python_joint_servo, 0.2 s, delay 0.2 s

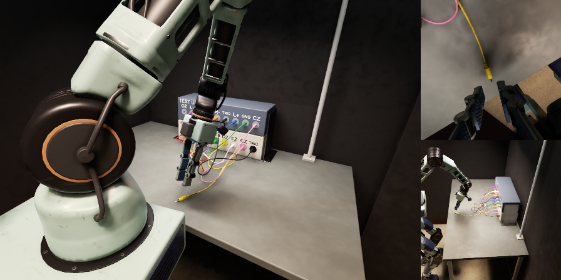R joints 41 38 43 121 -19 49 -133, 353 16 85, -29 19 -94, -55 -84 0, 26. Torso joints 346. Base. Camera -157 -224 444, 88 28 -39, 31 -95 3
arm.servo_j([0.718, 0.658, 0.749, 2.120, -0.328, 0.855, -2.317])
arm.gripper.move(0.026)
torso.move(0.346)
base.move(0.000, 0.000, 0.000)

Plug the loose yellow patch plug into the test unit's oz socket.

arm.servo_j([0.650, 0.777, 0.665, 2.100, -0.416, 0.768, -2.291])
